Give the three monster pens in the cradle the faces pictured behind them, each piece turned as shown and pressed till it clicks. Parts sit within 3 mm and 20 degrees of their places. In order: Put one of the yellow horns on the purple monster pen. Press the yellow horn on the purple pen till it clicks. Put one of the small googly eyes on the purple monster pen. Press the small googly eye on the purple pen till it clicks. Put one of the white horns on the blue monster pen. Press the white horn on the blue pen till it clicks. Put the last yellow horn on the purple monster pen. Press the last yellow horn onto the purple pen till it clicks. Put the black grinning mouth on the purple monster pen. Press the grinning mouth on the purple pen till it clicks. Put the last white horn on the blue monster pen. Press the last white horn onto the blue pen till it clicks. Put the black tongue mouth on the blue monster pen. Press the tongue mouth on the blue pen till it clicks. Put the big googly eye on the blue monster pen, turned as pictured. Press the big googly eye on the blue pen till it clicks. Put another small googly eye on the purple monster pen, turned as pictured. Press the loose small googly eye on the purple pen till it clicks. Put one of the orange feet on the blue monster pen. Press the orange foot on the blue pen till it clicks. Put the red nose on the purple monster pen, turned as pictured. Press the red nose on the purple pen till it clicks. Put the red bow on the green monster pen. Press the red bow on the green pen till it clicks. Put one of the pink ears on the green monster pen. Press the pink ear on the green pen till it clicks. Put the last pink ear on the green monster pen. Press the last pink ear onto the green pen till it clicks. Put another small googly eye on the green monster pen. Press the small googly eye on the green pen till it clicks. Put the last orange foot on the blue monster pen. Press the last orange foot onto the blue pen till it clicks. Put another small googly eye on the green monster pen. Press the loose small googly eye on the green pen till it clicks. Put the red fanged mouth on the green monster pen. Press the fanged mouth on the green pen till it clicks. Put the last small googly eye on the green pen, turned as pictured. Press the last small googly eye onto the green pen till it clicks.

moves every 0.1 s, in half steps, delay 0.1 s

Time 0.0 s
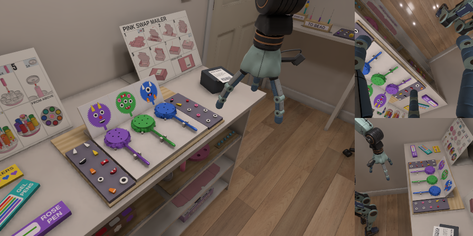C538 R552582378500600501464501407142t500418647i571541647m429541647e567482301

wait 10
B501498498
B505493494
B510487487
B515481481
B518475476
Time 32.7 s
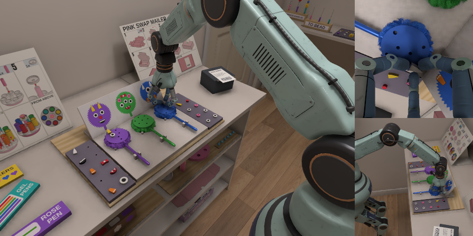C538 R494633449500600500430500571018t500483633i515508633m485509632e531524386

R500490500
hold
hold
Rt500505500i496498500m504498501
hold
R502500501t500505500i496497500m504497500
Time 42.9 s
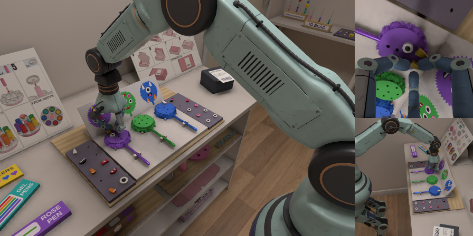C538 R454632408500600500436500577015t500485632i514508632m487507632e512522365

Rt500505500i496498500m504498500
hold
Ri496498500m504498500
Rt500504500i496498500m504498500
Rt500504500i496498500m504498500
Rt500504500i496498500m504498500
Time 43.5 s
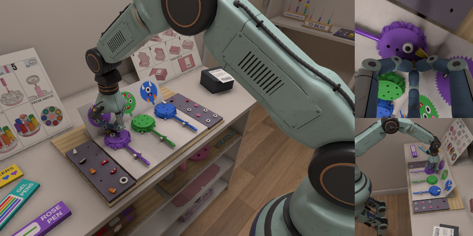C538 R454632408500600500436500577005t500490632i510506632m491505632e512522365

Rt500504500i496498500m504497500
Rt500500499i499499499m501499499
Rt500503498i496498497m504497497
hold
Ri496498498
R503502499
hold
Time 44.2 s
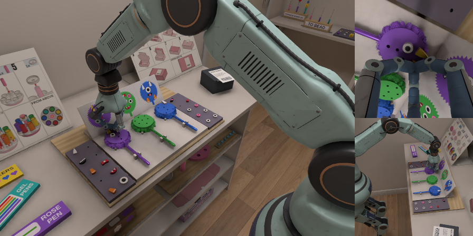C538 R454632408500600500436500577000t500493633i507504633m493504633e512522365

R500500500
R500502500
R500506500
R500510500
R500514500
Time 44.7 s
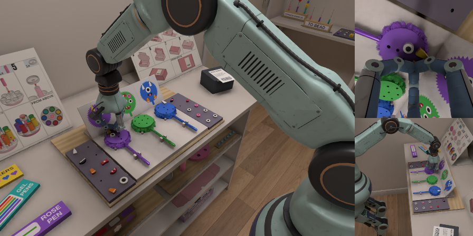C538 R454632408500600500436500577000t500493632i507504633m493504633e512521365

R500516500
Rt500509495i488493491m513493491
R500514500501500498500t500515488i480489481m520489481
Rt500519485i476486475m524487475
Rt500518485
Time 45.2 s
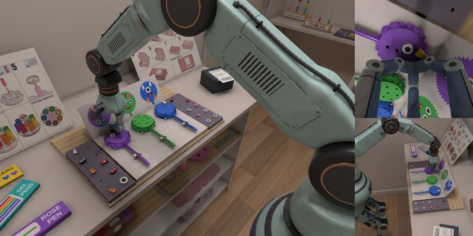C538 R454633408500600500436500577000t500495631i506504631m494503631e512522365

R499500496500504500500t500515488i480488479m521488479
R497480491500510500500t500503495i492495491m508495491
R486470477500518500500t500488501i508504499m493504499
R473476458500526500500t500483503i514507501m487508501
R465490445500532500500t500485504
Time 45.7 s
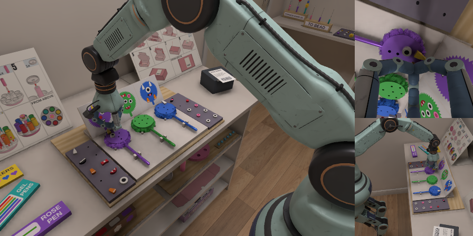C538 R451629402500600500446500584009t500486631i511506630m490506630e511519362

R463498443500534500500t500492501
R463500443500534500500m496502501
R462502440500534500500
R463504443500534500500
R463510443500534500500
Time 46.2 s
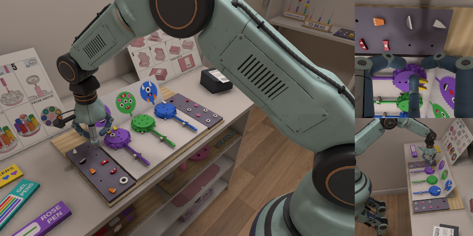C538 R441629387500600500475500597028t500478632i519511632m481511632e506520354

R466520448500532500500
R473532458500530500500
R482538471500526500500
R492534487499520502500
R497524495499512502500
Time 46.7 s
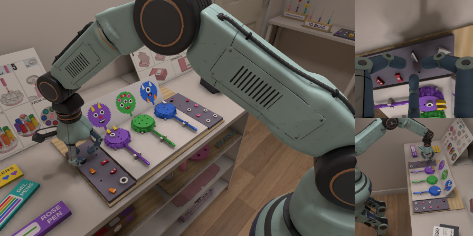C538 R435636377501600500500500600028t500478632i519511632m481511632e502524351

hold
hold
hold
R500512500t500505500i496498500m504497500
R500524500
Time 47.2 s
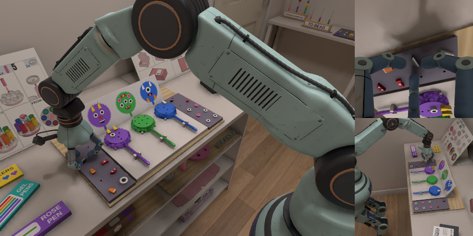C538 R435639377500600500503500600027t500479632i519510632m482511633e501526351

R500524500t500505500i496498500m504497500
R499514502t500504500i496498500m504498500
R500506500t500503500i496498500m504498500
Rt500503500i496498500m504498500
Rt500504500i496498500m504498500
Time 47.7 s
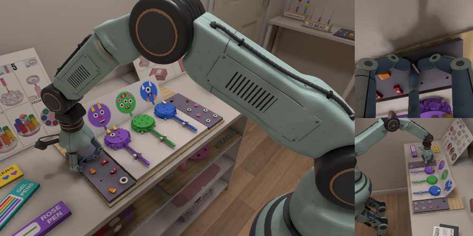C538 R435642377500600500503500600013t500485632i513507632m488507633e500528351

Rt500504500i496498500m504498500
Rt500499500i499500500m501500500
Rt500501498i497498497m504498497
Rt500503497i494496495m506497495
Rt500505497i493496495m507496495
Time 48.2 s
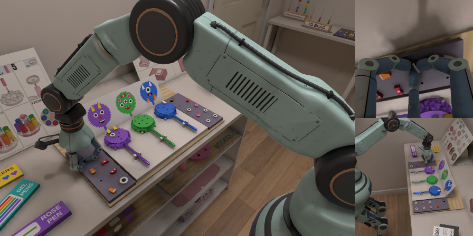C538 R435642377500600500503500600010t500487632i511506632m489506632e500528351

R500498500
R499488502
R499472502
R503452503500504500500
R514440509500506500500t500504497
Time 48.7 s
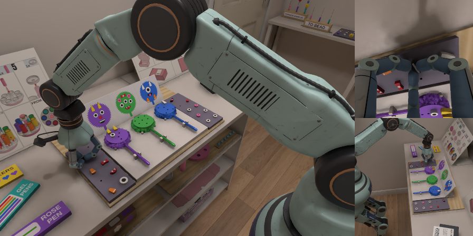C538 R435636377500600500504500600009t500487632i511506632m489505632e501525351

R540444527502510501500
R565460545503514503500
R580478558503516503500
R582494559503514503500
R574502552504514501500
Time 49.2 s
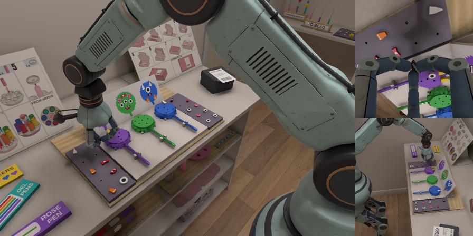C538 R449627388497600502515498599009t500487632i511506632m489505632e511513353

R560506544502512501500
R541512530502508501500
R522516515502504501500
R509512505
hold
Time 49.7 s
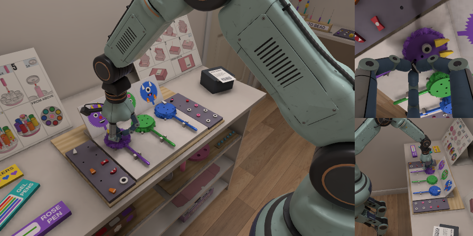C538 R461630396496600505522496597009t500487632i511506632m489505632e517509358

hold
hold
R498508499
R499516497
R502516501
R504512501m507498495
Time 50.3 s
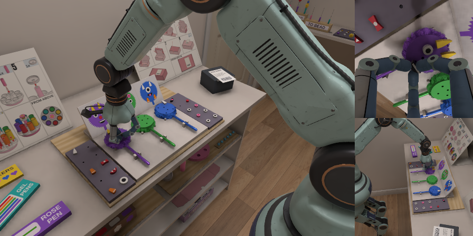C538 R461633396496600505522496597009t500487632i511506632m489505632e516511358

R502510501
R500508500
hold
R500502500
Rm507498496
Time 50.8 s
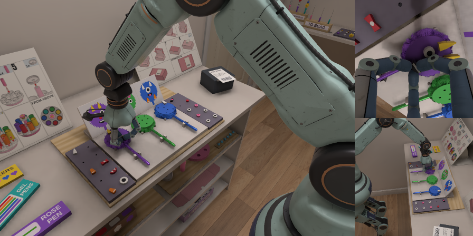C538 R462634396496600505522496597009t500487632i512506632m490505632e516512359

hold
Rt500503498i495497497m505499497
Rt500501499i498499499m502500499
Rt500499500i501500500m499501500
Rt500496500i503502500m497502500
Rm497502500
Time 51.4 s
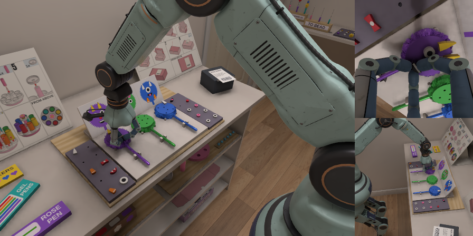C538 R462634396496600505522496597010t500487632i512507632m489506632e516512359

hold
hold
Rm499500500
R500498500498500499500
R500492500495500496500
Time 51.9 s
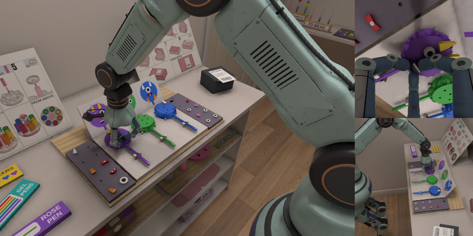C538 R462634396496600505522496597017t500483632i515508632m486507632e516512359

R499486502492500493500m499501500
R499488502494500494500
R500496500497500497500t500499501
hold
hold
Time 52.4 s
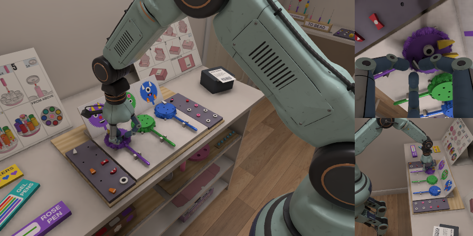C538 R462632396500600500522500598018t500483632i515508632m485508632e515513360

Rt500505500i496498500m504498500
R497500501t500505500
Rt500505500
R499500502t500504500i496498500m504498500
R499500502t500504500i496498500m504498500
R499500502t500504500i496498500
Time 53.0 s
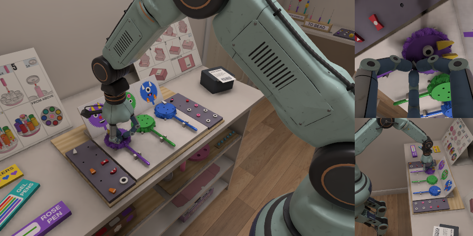C538 R461632396500600500522500598008t500488632i511506632m489506632e515513360

Rt500504500i496497500m504498500
R500502500t500505500i496497500m504498500
R500506500i496497500m504498500
R500510500t500504497i494496496m506497496
R500516500t500512491i484491486m515491486
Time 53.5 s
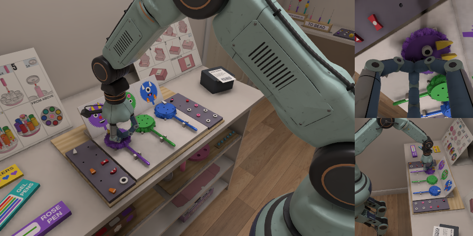C538 R461632396500600500522500598000t500493633i507504634m493504634e515513360

R500522500t500518484i477486476m523487476
R500526500t500520483i475486474m524486474
R500526500t500518486i477487477m523487477
R500526500
hold
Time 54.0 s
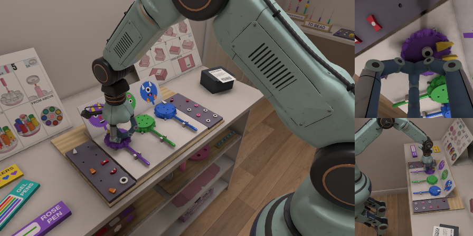C538 R461633397500600500522500598000t500495631i505504631m494504631e515514360

hold
R500502500498498499500t500515488i480488480m520488480
R494480498498494499500t500504495i492495491m509495491
R469472492500482500500t500490501i507503499m494503499
R445474483500472500500t500485502i512507501m488507501
R431490479500468500500
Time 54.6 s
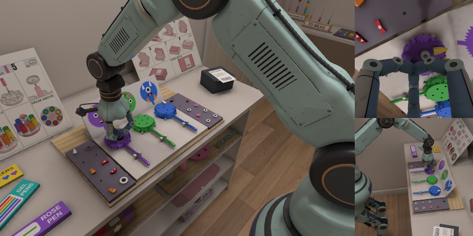C538 R457629395500600500513500599002t500490631i508504629m493504630e515513359

R427498479500466500500t500493501i508505503
R427502479500466500500
R429502480500466500500
R429506478499466502500
R431514479499466502500
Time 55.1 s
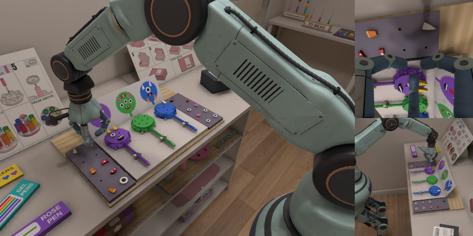C538 R435629389500600500478500598025t500480633i517510633m482510632e504525356

R441526482500468500500
R454538486500472500500
R475538494499480502500
R490530497499486502500
R498516499
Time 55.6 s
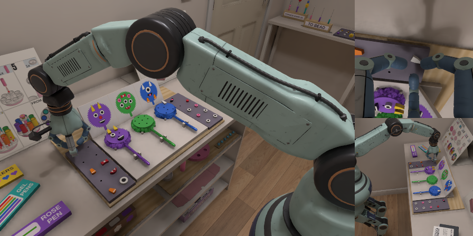C538 R425636386501600500458501591025t500480633i518510633m482510632e497537355

hold
hold
hold
R500512500t500506500i496497500m504498500
R498522499
R497522501t500506500i495497500m504498500
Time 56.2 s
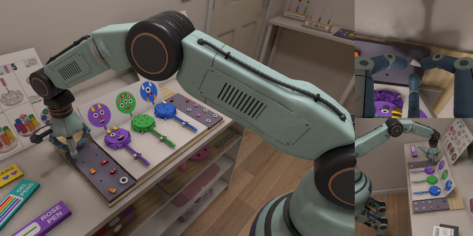C538 R425639386500600500456501590020t500483633i516509633m484510632e496540355

R499514502t500504500i495498500m504497500
R502508501t500504500i495498500m504497500
Rt500499500i495497500m504497500
Ri498498500m504498500
Rt500502498i498498497m502499498
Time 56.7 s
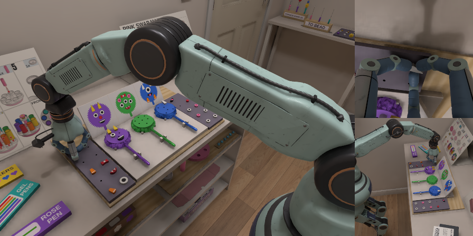C538 R425642386500600500456500590010t500487633i511506634m489506633e496541355

Rt500506497i495497496m504498496
Rt500507496i493497494m506497494
R500498500
R500486500i493496495
R500470500t500504498
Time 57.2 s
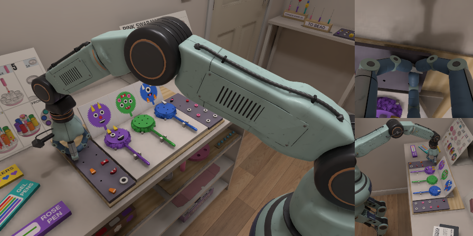C538 R425642386500600500456500590008t500488632i510506632m489506632e496541355

R505450506500496500500
R514436515500494500500
R541444536500490500500
R568464559500488500500
R581484571500488500500
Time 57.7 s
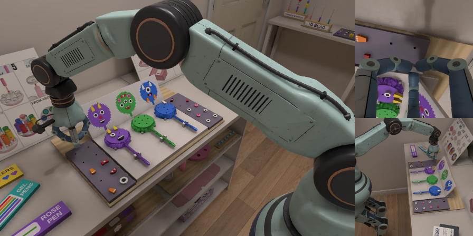C538 R429629390500600500452500588008t500488632i510506632m489506632e500531356

R583494576500488500500
R582500574500486500500
R584500572501486498500
R584500574501488498500
R584500574500488500500
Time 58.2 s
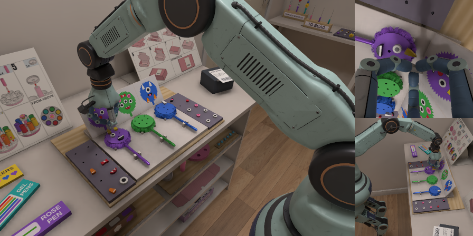C538 R454627412500600500441500581008t500488632i510506632m489506632e514520367

R582500574500486500500
R584500574501486498500
R582500574501488498500
R581500571500488500500
R572502564500488500500
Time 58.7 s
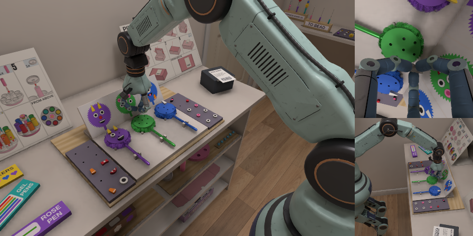C538 R476627432500600500432500573008t500488632i510506632m489506632e525519377

R561506554500490500500
R539512535501494498500
R521516519501496498500
hold
hold
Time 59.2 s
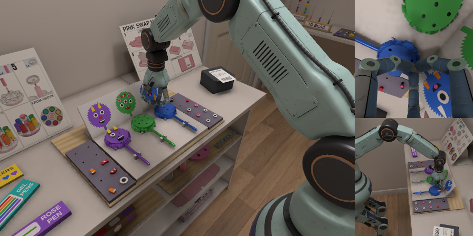C538 R488630442500600500427500568008t500488632i510506632m489506632e529521381

R500500500
hold
R500502500
R499508497
R497514495
R499516497
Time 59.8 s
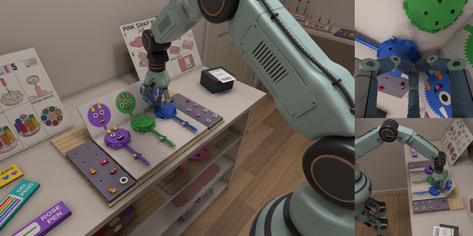C538 R488631442500600500427500568008t500488632i510506632m489506632e529521382

R501514503
R501510504
R500508500
hold
hold
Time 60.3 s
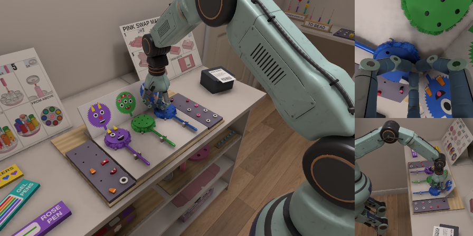C538 R488634442500600500427500568008t500488632i510506632m489506632e528523383

hold
Rt500502499i496498497m504498497
Rt500501500i499500500m501500500
Rt500498500i502501500m498501500
Rt500496500i504502500m497502500
hold
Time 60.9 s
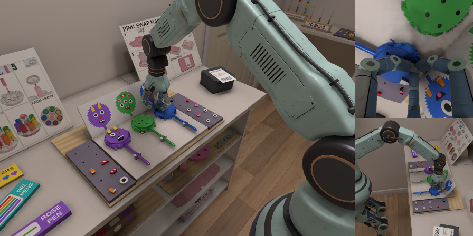C538 R488634442500600500427500568010t500488632i511507633m488507632e528523383

hold
Rt500499500
Rt500499500
R500496500
R500488500
R500486500t500499501
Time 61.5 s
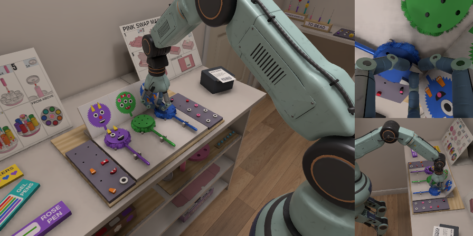C538 R488634442500600500427500568017t500484632i514508633m486508632e528522382

hold
hold
Rm499500501
hold
Rt500505500i496498500m504498501
hold
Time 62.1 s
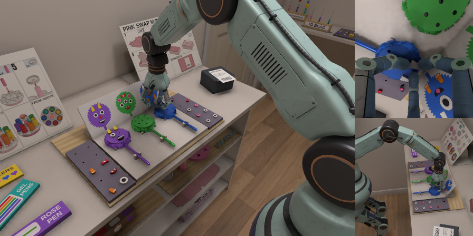C538 R488632442500600500427500568017t500483633i514508633m485508633e528522382

Rt500505500i496498500m505497500
Rt500505500i496497500m505497499
Rt500505500i496497500m505497499
Rt500505500i496497500m505497500
Rt500505500i495498500m504498500
